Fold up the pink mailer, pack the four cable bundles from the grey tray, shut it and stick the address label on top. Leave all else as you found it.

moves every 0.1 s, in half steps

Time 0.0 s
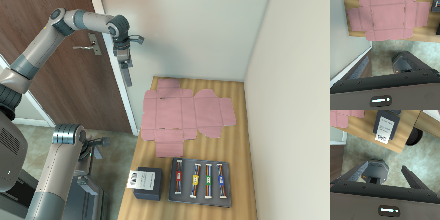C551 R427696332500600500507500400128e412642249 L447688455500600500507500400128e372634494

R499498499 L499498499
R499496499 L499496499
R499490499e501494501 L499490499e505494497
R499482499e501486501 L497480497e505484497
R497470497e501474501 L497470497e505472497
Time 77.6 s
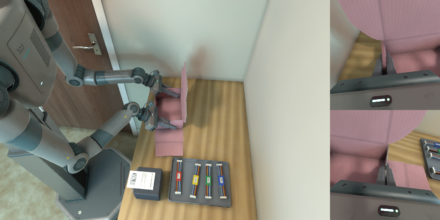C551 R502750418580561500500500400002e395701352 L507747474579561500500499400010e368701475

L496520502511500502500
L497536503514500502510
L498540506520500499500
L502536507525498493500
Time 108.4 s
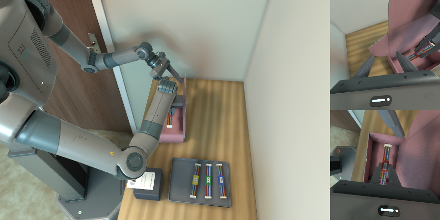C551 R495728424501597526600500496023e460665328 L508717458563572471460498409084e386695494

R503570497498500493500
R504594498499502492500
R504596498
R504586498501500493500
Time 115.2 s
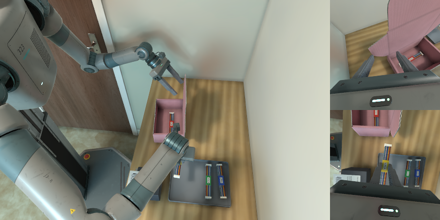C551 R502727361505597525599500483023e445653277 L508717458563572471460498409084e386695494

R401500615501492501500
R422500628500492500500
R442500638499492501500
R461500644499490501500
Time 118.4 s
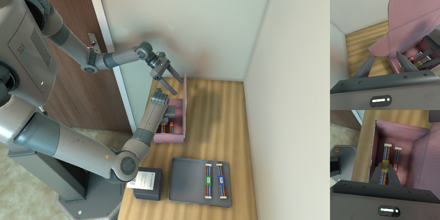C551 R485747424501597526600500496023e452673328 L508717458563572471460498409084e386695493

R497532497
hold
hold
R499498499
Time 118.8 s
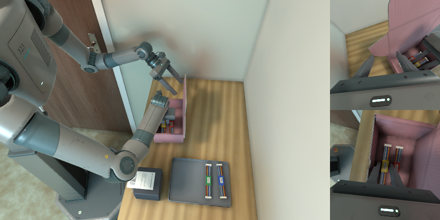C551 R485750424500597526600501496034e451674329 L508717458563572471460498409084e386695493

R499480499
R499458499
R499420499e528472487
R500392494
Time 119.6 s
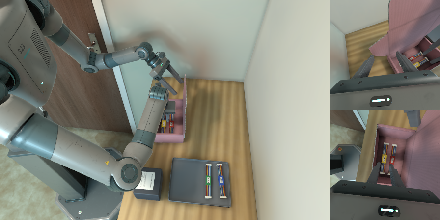C551 R486729415501597526600500495034e456667320 L508717459563572471460498409084e386695493

R508480355
R509488348500504500500
R510492346
R513494346500504500500
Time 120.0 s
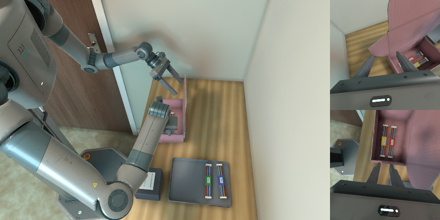C551 R488728391502597526600500493034e452664299 L508717458563572471460498409084e386695494

R525498351
R541502357500504500500
R564512370500504500500
R586520387499506501500
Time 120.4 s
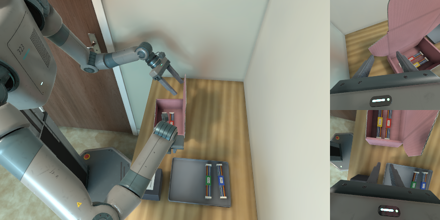C551 R495729370502597526600500491034e446658283 L508717458563572471460498409084e386695494

R606528404
R619532416500506500500
R626534424
R626536427499504499500
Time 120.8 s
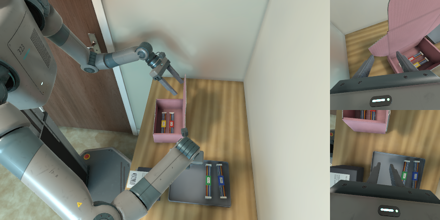C551 R513734356502596526599501489034e448655282 L508717458563572471460498409084e386695493

R627534428499504499500
R623532433499504499500
R603528444
R577520458498504496500
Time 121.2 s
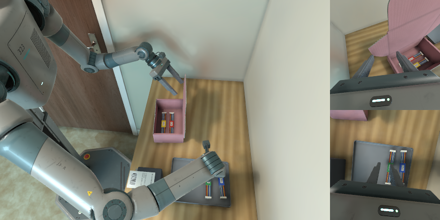C551 R532739346502596526599502487034e455653291 L508717458563572471460498409084e386695493

R545512476
R522504487
hold
hold
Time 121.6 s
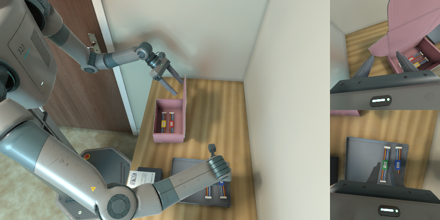C551 R536740344504597526599500486034e458653294 L508717458563572471460498409084e386695493

R499498501500500500500
hold
hold
R499510501
R499524499500498500500
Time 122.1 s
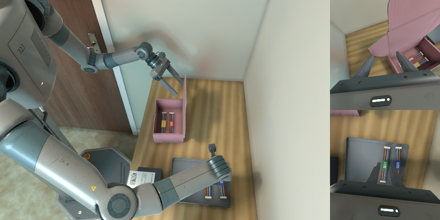C551 R536741344504597526599500486034e458653294 L508717458563572471460498409084e386695493

R499540499
R500546500
R499544501
R497538500
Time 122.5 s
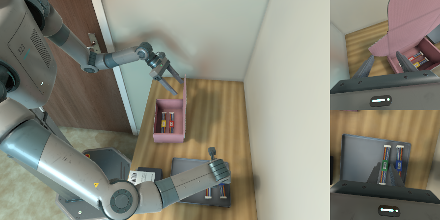C551 R537747344503597526599501487034e458655298 L508717458563572471460498409084e386695493

R497524500
hold
R497504500
R497500500499498499485
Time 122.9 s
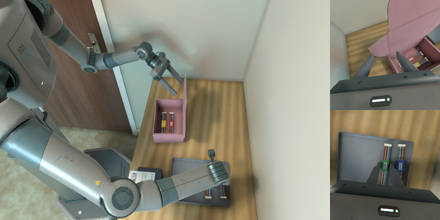C551 R537751344503597526599500487034e458657300 L508717458563572471460498409084e386695493

hold
hold
R497498500500500500500
R497494500
R497480500
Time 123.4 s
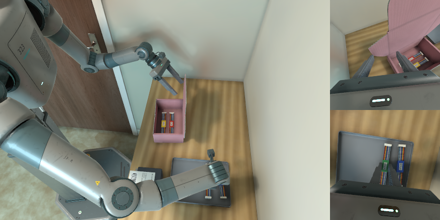C551 R536751344503597526599500487023e458657300 L508717458563572471460498409084e386695493

R497458500
R500420500e508466464
R495390503500498500500
R475376513
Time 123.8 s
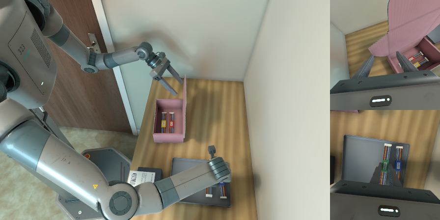C551 R537742344504597525599500487023e458653295 L508717458563572471460498409084e386695494

R448384526501496501500
R415418545
R390452558501496501500
R372480566
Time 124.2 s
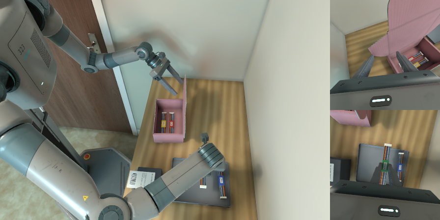C551 R527727349503597525599499489023e455649285 L508717458563572471460498409084e386695494

R367492572501496501500
R364498575500496503500
R367500578501496501500
R377500588501496501500
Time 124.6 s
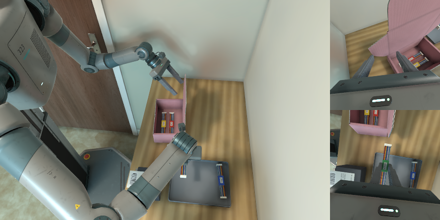C551 R507726360503597525600500490023e448653280 L508717458563572471460498409084e386695494

R392500602501496501500
R421498620
R450500635500496500500
R478500643500496500500
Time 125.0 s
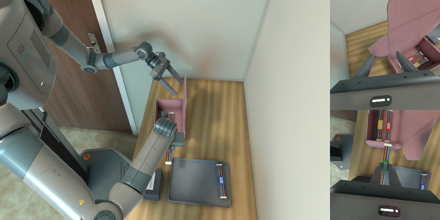C551 R493727377502597526600500492023e448659287 L508717458563572471460498409084e386695493

R495500648500496500500
R505498648
R509498650500496500500e551514636
R511498648e547508637
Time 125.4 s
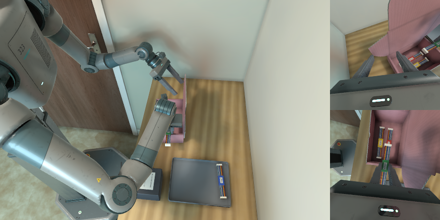C551 R493727400501597526600501494023e456663306 L508717458563572471460498409084e386695493

R510498642
R509498620
R506498590501498499500
R503498554
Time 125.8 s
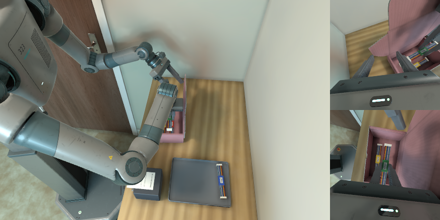C551 R495727420500597525600501495023e461664325 L508717459563572471460498409084e386695493

R500498527
hold
hold
hold
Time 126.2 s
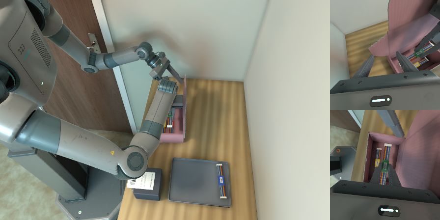C551 R495727424501597526600500496023e461664328 L508717458563572471460498409084e386695494

hold
R500512497500500497500
R501530499
R503558497498500493500
R505578497499502492500
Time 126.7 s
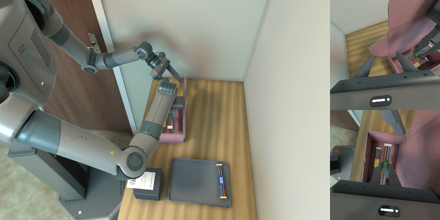C551 R495731424502597526600499496023e460665328 L508717458563572471460498409084e386695494

R504582498499502492500
R503572497
R501556499
R499544499500500497511
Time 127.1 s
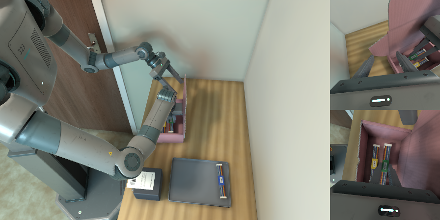C551 R496743424505597525600496495023e457669330 L508717458563572471460498409084e386695494

R500528497
hold
hold
R499496499
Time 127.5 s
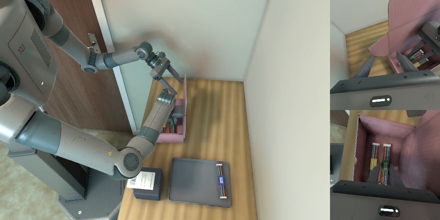C551 R496747423506597525600495495034e456671330 L508717458563572471460498409084e386695494

R496482499501500501500
R496460499500500503500
R493424499500500506500
R491396492501500508500
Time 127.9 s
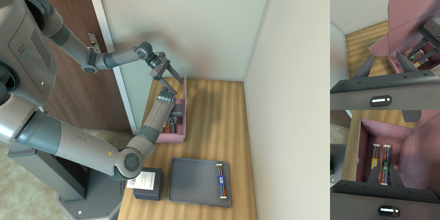C551 R496742423505597525600496495034e457669329 L508717458563572471460498409084e386695494

R489400461
R487424421
R484454385
R483474362500500500500
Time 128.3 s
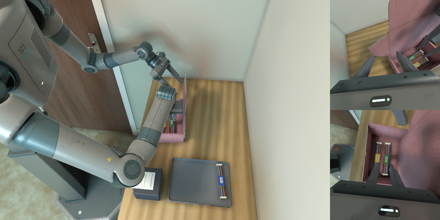C551 R494729415502597526600499495034e459665319 L508717459563572471460498409084e386695494

R482486354
R484490352500500497500e463474366
R484494352 L499498499
R491494353500498497500
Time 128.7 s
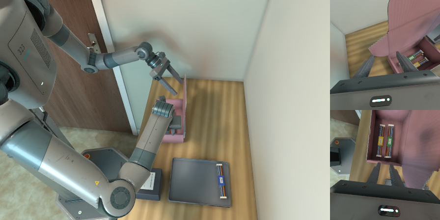C551 R492728392504597526600498495034e453662298 L508717458563572471460498409084e386695494

R508498355
R531504362500500497500
R563512380500500497500
R593518401498500496500
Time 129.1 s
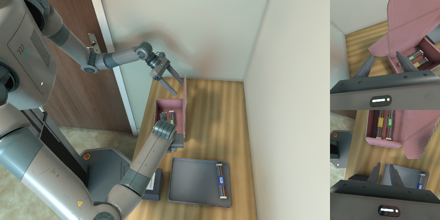C551 R496728371505596526600496496034e447656282 L508717458563572471460498409084e386695493

R616522421
R626524435498500496500
R630526441
R633526444500500494500
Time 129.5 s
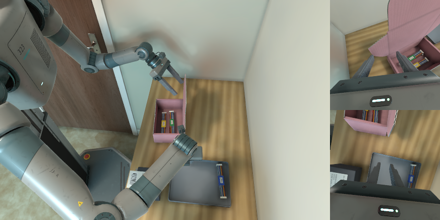C551 R514732359506596526600495496034e450653283 L508717458563572471460498409084e386695493

R633526444
R634526445
R631526445498500496500
R627526447
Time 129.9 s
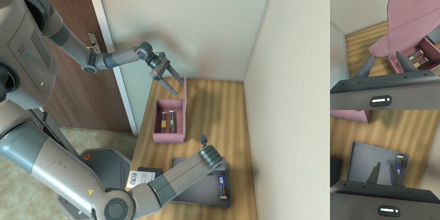C551 R535737350507596526600494496034e458652292 L508717458563572471460498409084e386695493

R605520457498502496500
R579514465498502496500
R547508480
R522502490498500496500
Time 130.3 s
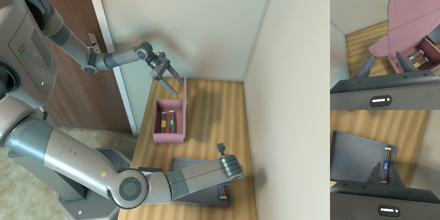C551 R550740344508596526600493496034e465650305 L508717458563572471460498409084e386695493

hold
hold
hold
hold
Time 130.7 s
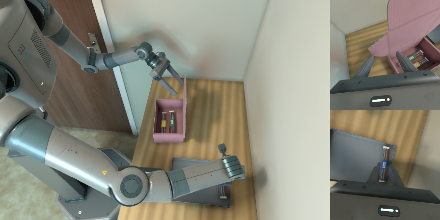C551 R551740344509596526600491496034e466650305 L508717458563572471460498409084e386695493

hold
hold
R497498503
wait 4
R496510502
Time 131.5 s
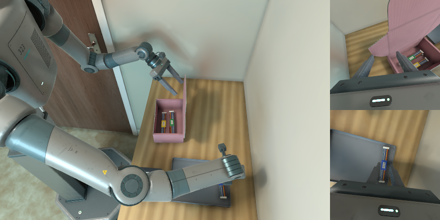C551 R551740344509596525600491496034e466650306 L508717458563572471460498409084e386695493

R494522500500498500500
R494538500
R497544500
R497544500
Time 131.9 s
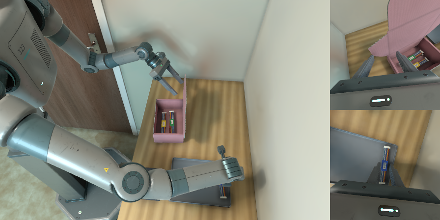C551 R551745344509596526600492497034e466651309 L508717458563572471460498409084e386695493

R496538502
R497524500
hold
hold
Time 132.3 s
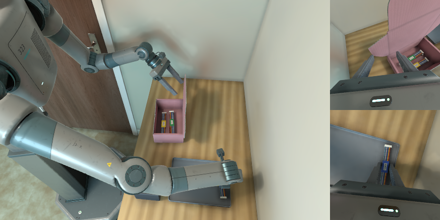C551 R551750344509596526600492497034e467653314 L508717458563572471460498409084e386695493

R496498499499500499485
hold
hold
R496498499500500500500
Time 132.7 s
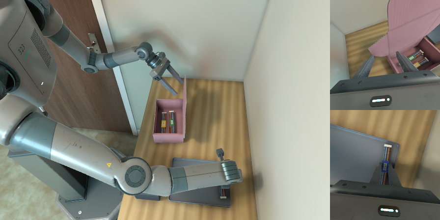C551 R551750344509596525600491497023e466653313 L508717458563572471460498409084e386695493

R497494500
R497478500
R497456500
R497418500e501472448
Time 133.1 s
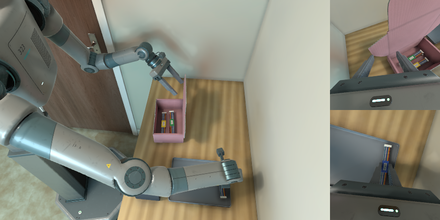C551 R551748344509596525600491497023e466652312 L508717458563572471460498409084e386695493

R493388502501500501500e499460432
R472376510
R440386522502500504500
R406420537
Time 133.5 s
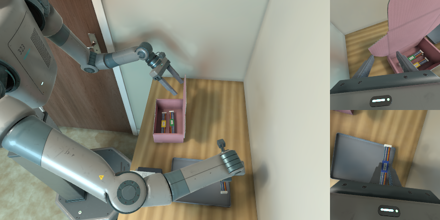C551 R548732345509596525600491497023e464647298 L508717458563572471460498409084e386695493

R380452549500500506500
R363480555
R358494558
R354500560502500504500
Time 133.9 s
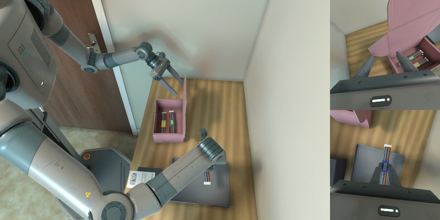C551 R530726353508597525600493496023e456649286 L508717458563572471460498409084e386695493

R352500562502500504500e455520460
R354500560502500504500
R355500564502500504500
R364502575502500507500
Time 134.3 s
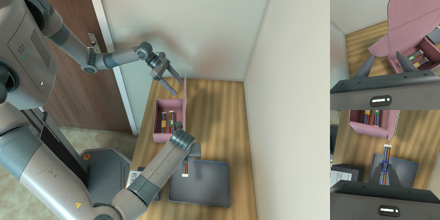C551 R508726362507597525600494496023e449652280 L508717458563572471460498409084e386695493

R377500591
R402500611
R429500629502500504500
R453500640
